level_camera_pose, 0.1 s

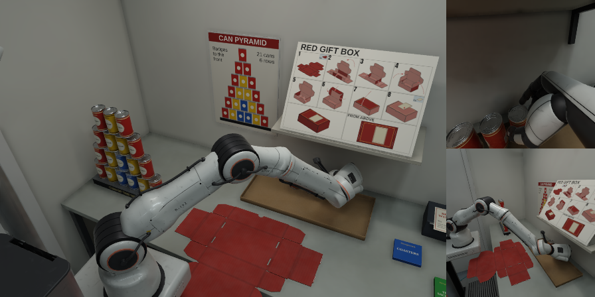R 368 916 1046, -21 73 65, 89 -13 43, 38, tips 22 26 177, 21 108 178, 9 62 106, -14 57 94, -30 55 84. Base. Camera 1011, -4 58 81, 100 6 0
R592729511479573565589487543038t500500500i500500500m500500500r500500500l500500500 B500500500

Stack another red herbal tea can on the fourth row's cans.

R592732511479573565589487543029t500507500i500493500m500500499
